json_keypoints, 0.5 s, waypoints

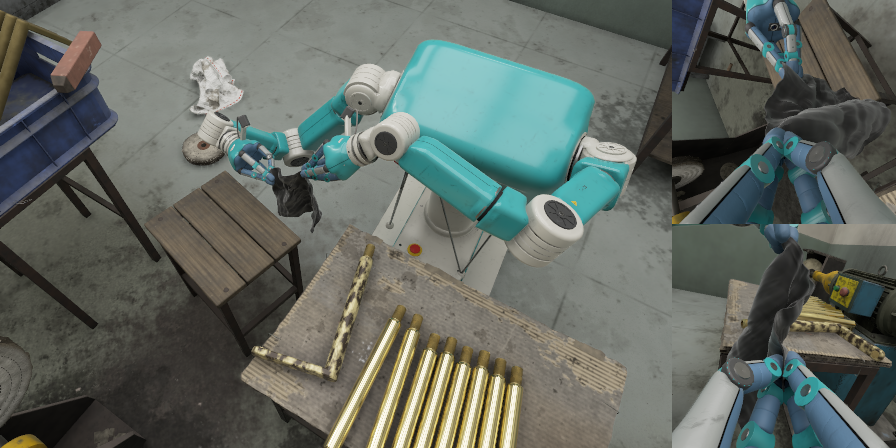R 433 -364 694, 30 95 1, 83 -26 -49, 0, tips 0 -6 123, 6 0 128, 0 6 128, -6 0 128. L 437 -255 784, 16 -73 -66, -96 3 -26, 0, tips 0 3 125, 6 0 128, 0 -8 128, -7 0 127. Camera 936 76 1489, -49 -26 -83, -48 88 0
{"right": {"points": [396.3, -478.5, 692.5, 424.3, -361.5, 698.8, 440.9, -366.7, 688.9], "thumb": [0.0, -5.7, 123.4], "index": [6.1, 0.0, 127.8], "middle": [0.0, 6.3, 127.8], "ring": [-5.7, 0.0, 127.6]}, "left": {"points": [417.5, -167.2, 863.9, 427.2, -254.5, 781.5, 446.5, -255.0, 786.8], "thumb": [0.0, 3.3, 124.8], "index": [5.7, 0.0, 127.6], "middle": [0.0, -7.9, 128.4], "ring": [-6.6, 0.0, 126.8]}}

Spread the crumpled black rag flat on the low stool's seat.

{"right": {"points": [333.9, -519.7, 719.1, 373.9, -410.1, 689.2, 387.7, -419.9, 678.5], "thumb": [0.0, 26.3, 94.9], "index": [-46.3, 0.0, 74.0], "middle": [0.0, -46.8, 73.8], "ring": [46.1, 0.0, 74.0]}, "left": {"points": [398.9, -175.3, 788.2, 401.5, -267.1, 710.3, 419.6, -270.9, 718.0], "thumb": [0.0, -16.3, 111.7], "index": [-26.6, 0.0, 107.5], "middle": [0.0, 26.2, 107.4], "ring": [22.1, 0.0, 106.8]}}
